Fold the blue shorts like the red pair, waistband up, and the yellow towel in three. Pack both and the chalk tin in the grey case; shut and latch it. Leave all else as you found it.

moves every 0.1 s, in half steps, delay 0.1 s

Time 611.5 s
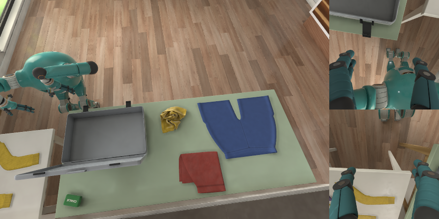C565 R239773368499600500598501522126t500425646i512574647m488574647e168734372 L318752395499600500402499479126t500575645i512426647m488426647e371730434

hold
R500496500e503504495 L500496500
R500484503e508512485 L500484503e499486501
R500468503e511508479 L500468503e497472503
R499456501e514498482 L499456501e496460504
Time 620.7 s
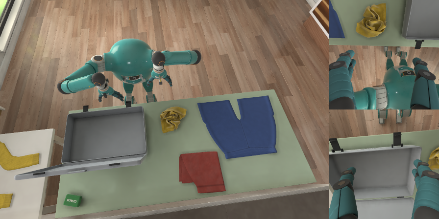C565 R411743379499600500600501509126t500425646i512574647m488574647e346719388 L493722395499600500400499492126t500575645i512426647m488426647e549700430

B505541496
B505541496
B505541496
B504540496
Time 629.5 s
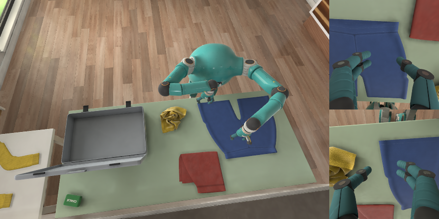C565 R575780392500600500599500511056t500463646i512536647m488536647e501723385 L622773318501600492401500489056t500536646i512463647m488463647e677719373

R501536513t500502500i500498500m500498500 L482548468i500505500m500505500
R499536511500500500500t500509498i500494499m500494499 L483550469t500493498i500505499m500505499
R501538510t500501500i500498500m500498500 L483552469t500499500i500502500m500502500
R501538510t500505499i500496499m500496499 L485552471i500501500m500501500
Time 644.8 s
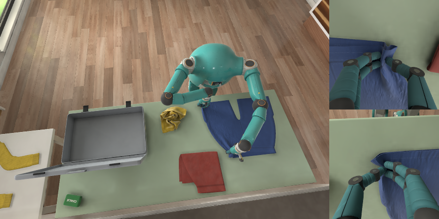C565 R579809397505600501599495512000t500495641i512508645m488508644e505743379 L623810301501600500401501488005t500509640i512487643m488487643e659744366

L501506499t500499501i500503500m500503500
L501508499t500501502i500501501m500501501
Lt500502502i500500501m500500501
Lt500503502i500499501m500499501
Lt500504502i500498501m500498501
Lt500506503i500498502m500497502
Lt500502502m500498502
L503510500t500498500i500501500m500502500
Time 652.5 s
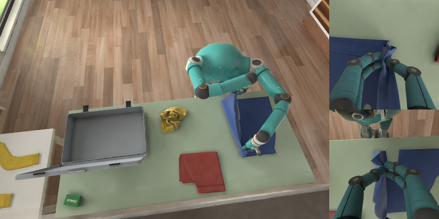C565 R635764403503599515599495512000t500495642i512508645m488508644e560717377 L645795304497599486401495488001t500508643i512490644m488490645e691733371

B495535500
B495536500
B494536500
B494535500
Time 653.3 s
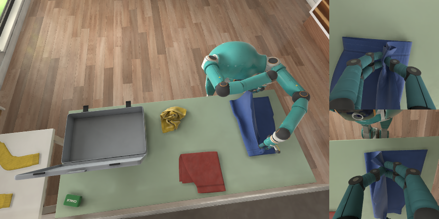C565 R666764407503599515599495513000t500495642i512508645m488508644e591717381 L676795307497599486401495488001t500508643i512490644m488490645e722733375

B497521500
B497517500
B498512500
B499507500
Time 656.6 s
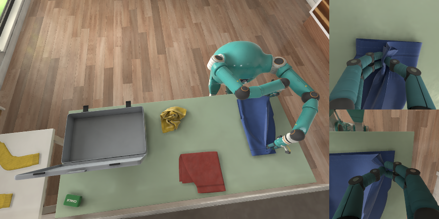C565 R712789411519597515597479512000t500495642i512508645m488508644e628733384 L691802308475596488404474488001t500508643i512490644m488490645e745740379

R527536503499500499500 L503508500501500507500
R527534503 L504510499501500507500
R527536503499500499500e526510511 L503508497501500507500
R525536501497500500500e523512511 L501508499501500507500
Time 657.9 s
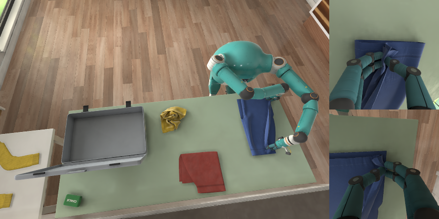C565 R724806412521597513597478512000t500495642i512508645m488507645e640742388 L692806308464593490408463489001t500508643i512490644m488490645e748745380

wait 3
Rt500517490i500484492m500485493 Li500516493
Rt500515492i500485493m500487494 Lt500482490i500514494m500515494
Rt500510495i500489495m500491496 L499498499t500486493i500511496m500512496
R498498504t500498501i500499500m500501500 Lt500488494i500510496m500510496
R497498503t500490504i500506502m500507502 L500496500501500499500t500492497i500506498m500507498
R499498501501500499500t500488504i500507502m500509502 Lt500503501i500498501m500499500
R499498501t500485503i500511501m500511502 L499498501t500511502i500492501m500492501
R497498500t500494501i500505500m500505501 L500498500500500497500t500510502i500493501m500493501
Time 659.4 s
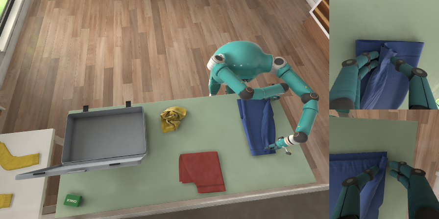C565 R724806412521597513597477512024t500479646i512520647m488520647e639742388 L692805308465593491407464488026t500523646i512480646m488479647e747744379

R497500500t500496500i500504500m500504500 L500498500500500497500t500504500i500495500m500495500
Ri500503500
hold
hold
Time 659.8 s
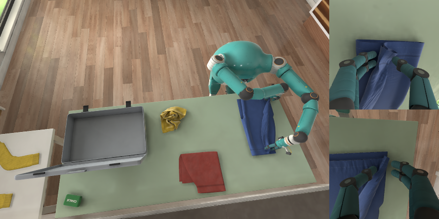C565 R723806412521597513597477512033t500474646i512525647m488524647e639742388 L692805308467594491407466488035t500527646i512475646m488474647e747744379

hold
L507500502
R503498500 L515500502
R506498500 L521500503500500497500
R506500500501500499500 L525500504
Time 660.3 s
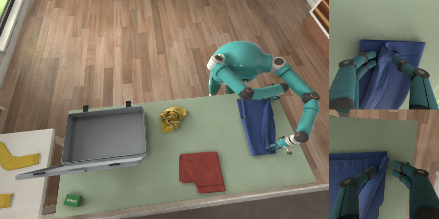C565 R724806412521597513597477512034t500474646i512525647m488525647e639742388 L694805308467594491407466488036t500527646i512474646m488474647e748744380

R506498500500500497500 L531500505502500496500
R506498500 L535502503502500496500
R507496499500500497500 L535502503500500494500
R507496499 L535500506500500494500
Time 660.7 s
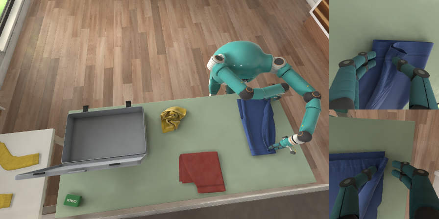C565 R725805412523596513596476512034t500474646i512525647m488525647e640742388 L701805309470595491406469488036t500527646i512474646m488474647e751743381

R507494499500500497500 L535500506500500494500
R507490499500500497500 L535500506502500493500
R504484496499502496500 L534498505502500490500
R502480496499502493500 L531492502502500487500
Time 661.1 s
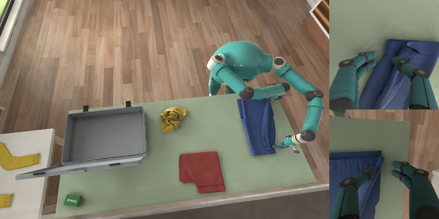C565 R727803412525596514596474512034t500474646i512525647m488525647e640742388 L709805311475596492404474488036t500527646i512474646m488474647e754742383

R500474497499500493500 L523480498502500487500
R499470496498500494500 L514470495501500489500
R499472496497502497500 L509466495502500490500
R499472496497502497500 L507466496500500492500
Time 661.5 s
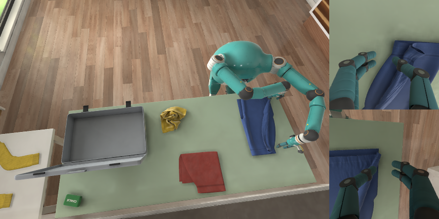C565 R727798411530595512594469511034t500474646i512525647m488525647e637739387 L714800310483598493402483488036t500527646i512474646m488474647e754739383

R499472496497500497500 L504464496500500492500
R499472496499500496500 L503464495502500493500
R499476496 L503468495500500494500
R499478496499500499500 L502472496500500494500
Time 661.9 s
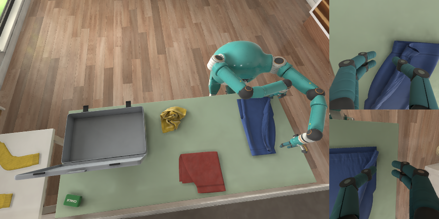C565 R727792410532594510594467511034t500474646i512525647m488525647e636736387 L715793309489599494401488488036t500527646i512474646m488474647e751736382

R499482496499500499500e496484498 L502476496
R499486499499500499500 L500482497500500497500
L499490499
hold
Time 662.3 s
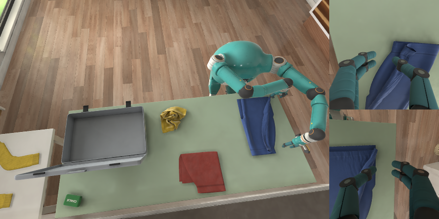C565 R726788409533594509593466512034t500474646i512525647m488525647e635733386 L715788308491599493401491488036t500527646i512474646m488474647e749733382

R500500500
hold
R499500499t500499500m500501500 Lt500501500i500499500m500499500
R490500495499496501500 L494500500501500499500
R481498490497490503500t500498500i500502500m500502500 L486500499502500496500t500502500i500498500m500498500
R473494484496486504500 L477500499500500494500i500498500
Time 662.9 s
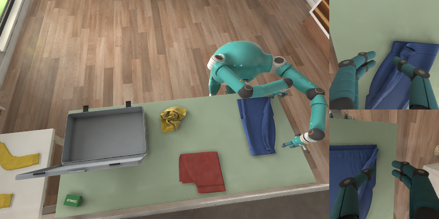C565 R725788408532594509593467514035t500473646i512525647m488525647e634733386 L714788308492600494401492488037t500528646i512474647m488473647e748733381

R466494480496482504500t500498500i500503500m500503500 L472500498500500492500t500503500i500497500m500497500
R462494478495478507500m500502500 L467500500499500490500
R456494475494474508500t500497500i500503500m500503500 L466502498499500490500t500504500i500496500m500497500
R455492476494474508500i500502500 L466504498502500490500m500497500
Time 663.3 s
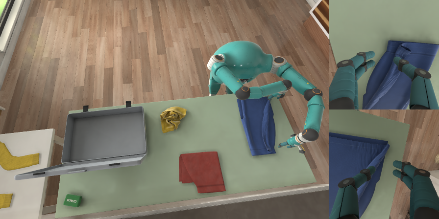C565 R717787404527596510591471529040t500471646i512528647m488528647e629733384 L708788308499600494401498488043t500530646i512471647m488471647e743732379

R455492473494474508500t500497500i500503500m500503500 L466504498502500490500t500503500i500496500m500496500
R455494473494474508500i500502500e472490493 L467502500501500489500t500503500
R456494475492474509500t500497500i500503500m500503500 L470502500501500489500t500504500i500496500m500496500
R456494475491474508500 L472504498501500489500
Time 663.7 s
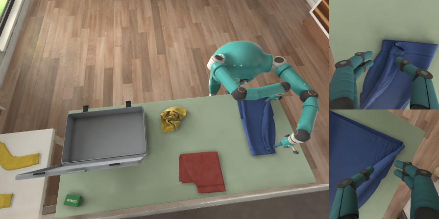C565 R707785398519598510585478548045t500468646i512531647m488531647e623732382 L701789308507600495401506488050t500534646i512467647m488467647e735732377

R455494473493472507500t500497500i500503500m500503500 L472506498501500489500t500503500i500496500m500496500
R455496473494472508500 L475506499499500490500t500503500
R455496473492474509500t500497500i500503500m500503500 L476506500499500490500t500504500i500496500m500496500
R456496475492474509500 L479506500502500490500
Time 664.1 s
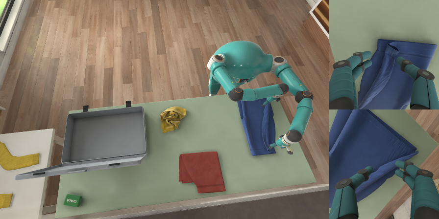C565 R697784392512599508574486566051t500466646i512533647m488533647e617731380 L696790308515599495402514488057t500538646i512463647m488464647e727732375

R458496473494472508500t500497500i500503500m500503500 L480506499502500490500t500504500i500496500m500496500
R456498472494472508500 L483506499501500489500
R455498473491472508500t500497500i500503500m500503500e470492497 L487506501501500489500t500504500i500496500m500496500
R456498475491472508500e472490498 L490508501501500489500
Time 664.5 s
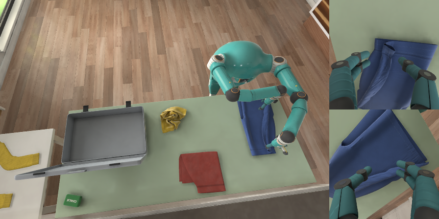C565 R687783386505600504559494581056t500463646i512536647m488536647e611731379 L692792308523597497403522488065t500542646i512460647m488460647e719734374

R458500473494472508500t500497500i500503500m500503500e472494498 L493508501500500492500e475500499
R458500473497472505500e470500497 L496510501500500494500
R459498472499472501500t500498500i500502500m500503500 L496508501
R459502475500470500500i500502500m500502500 L496518501
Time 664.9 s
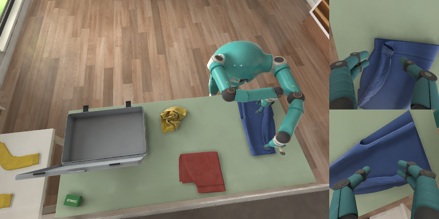C565 R677783380500600500540500592061t500460646i512539647m488538647e604729378 L690793308528596497405528488069t500544646i512458647m488458647e714734374

R459500475500470500500t500498500i500502500m500502500 L497516500
R460500474500470500500 L499518501
R460500474500470500500t500498500i500502500m500502500 L499520501
R460500474500470500500 L500522500
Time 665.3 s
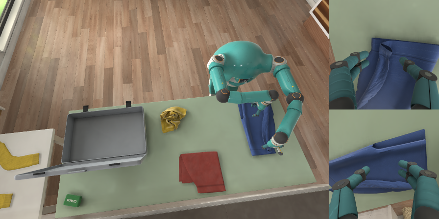C565 R669783375500600500518499598065t500458646i512540647m488540647e595732378 L690797308528596497405528488069t500544646i512458647m488458647e713736373

R462500475500472500500t500498500i500502500m500502500 L497522500
R465500475499474501500 L497522500
R469500480499476501500i500502500 L500520500
R475500484500480500500t500499500m500501500 L501516501
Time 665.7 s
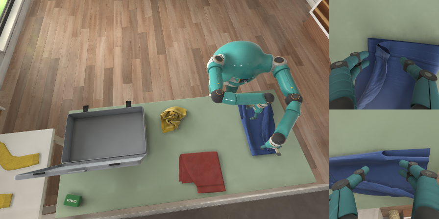C565 R661783369500600500497500600068t500457646i512542647m488542647e588733378 L689802308528596497405528488069t500544646i512458647m488458647e713738373

R481500488500486500500 L500512500
R491500492500492500500
Re500492500
hold
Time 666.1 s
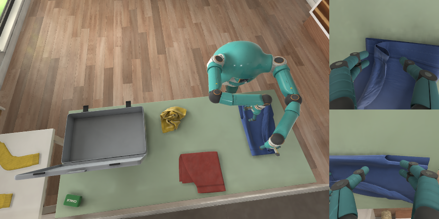C565 R657783367500600500488500599069t500456646i512543647m488542647e584734378 L689804308528596497405528488069t500544646i512458647m488458647e713740373

hold
L506500500
L513500502
L518502502
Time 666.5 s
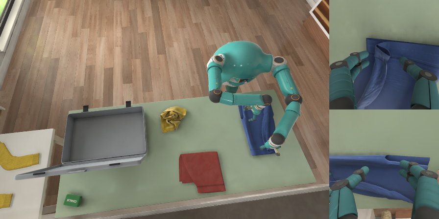C565 R657783367500600500488500599070t500456646i512543647m488542647e584733379 L690804308528596497405527488069t500544646i512458647m488458647e714739373

L522502504
L527502503
L530502503
L531502505
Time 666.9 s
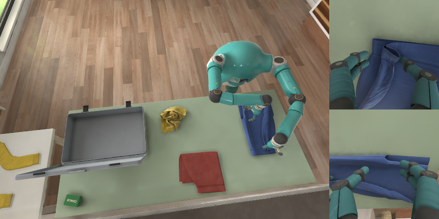C565 R657783367500600500488500599070t500456646i512543647m488542647e584733379 L695804309528596497405527488069t500544646i512458647m488458647e719739373

L531502505
L529502506499500501500
L528502507500500503500
L528502510501500504500
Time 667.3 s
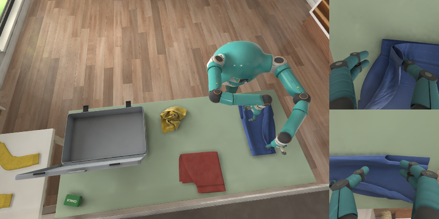C565 R657783367500600500488500599070t500456646i512543647m488542647e584733379 L702805310527596496404527488069t500544646i512458647m488458647e726737374

L528502513500500506500
L527500516498500504500
L526500517498500504500
L523502517500500506500
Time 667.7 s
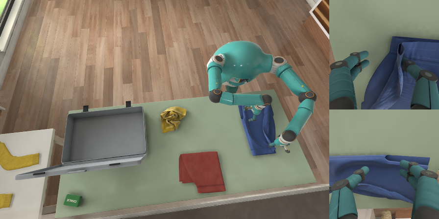C565 R657783367500600500488500599070t500456646i512543647m488542647e584733379 L708805313524597496404523488070t500544646i512458647m488458647e735736376

L524502518501500504500
L523502520
L521500521501500501500
L518500524503500503500
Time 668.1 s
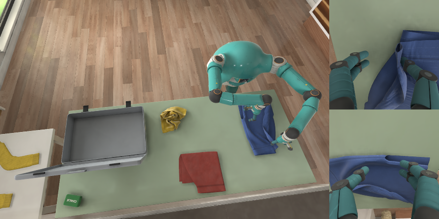C565 R657783367500600500488500599070t500456646i512543647m488542647e584733379 L713805317522598496403521488070t500544646i512458647m488458647e743735379

L517500525
L516502524501498501500t500499499
L514502525501498501500
L513500526501500501500
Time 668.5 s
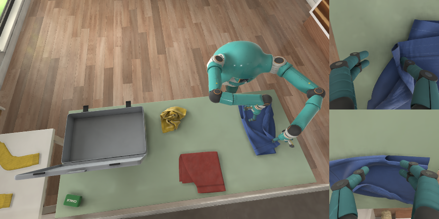C565 R657783367500600500488500599070t500456646i512543647m488542647e584733379 L716805323520598497403519488070t500544645i512458647m488458647e750734382

L511500528501500501500
L510500529501500501500
L510502529
L507502526501500501500t500500501
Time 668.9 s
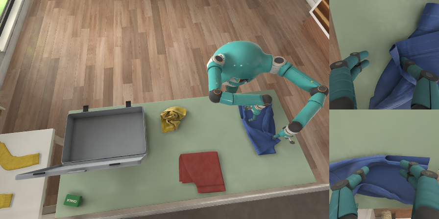C565 R657783367500600500488500599070t500456646i512543647m488542647e584733379 L719805329519598497402518488069t500544645i512458647m488458647e755733385

L506500524
L504500520503500500500
L502500514503500500500
L501500507501500501500
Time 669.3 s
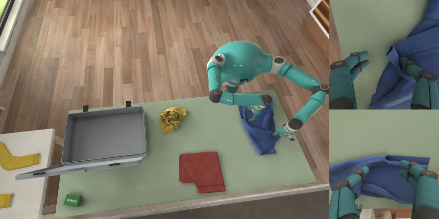C565 R657783367500600500488500599070t500456646i512543647m488542647e584733379 L720805334518598498402518488070t500544646i512458647m488458647e759732388

hold
L500500500
hold
hold
L497500500500498500500t500497500i500502500m500502500
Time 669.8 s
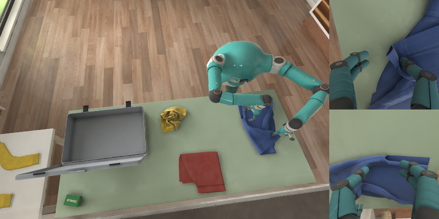C565 R657783367500600500488500599070t500456646i512543647m488542647e584733379 L720805334518598499402517488069t500544646i512458647m488458647e760732388

L497500500499494501500t500495500i500504500m500504500
L496500498498492504500t500497500i500503500m500503500
L496502498498494504500t500495500i500504500m500504500
L497502500500494503500t500486498i500511499m500511499
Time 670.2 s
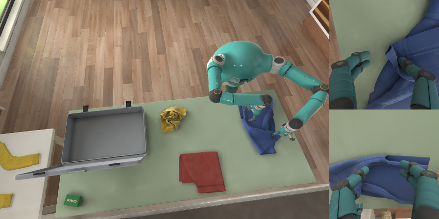C565 R657783367500600500488500599070t500456646i512543647m488542647e584733379 L719805334516599499403516484063t500541646i512460647m488460647e760732388

L496500501500492503500t500495500i500505500m500505500
L494500500497492503500t500497500i500504500m500504500
L494500500497494503500t500496500i500504500m500504500
L497500500500494503500t500498500i500503500m500503500e497492500
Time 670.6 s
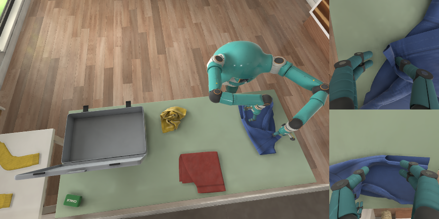C565 R657783367500600500488500599070t500456646i512543647m488542647e584733379 L718806334514599498403513478050t500533645i512467646m488467647e760732388

L497500500500494503500t500495499i500504499m500504499e497492500
L496500498497494503500t500486497i500510498m500511498
L494500500497494503500t500496500i500504500m500505500
L496500498500492503500t500498501i500503501m500503501
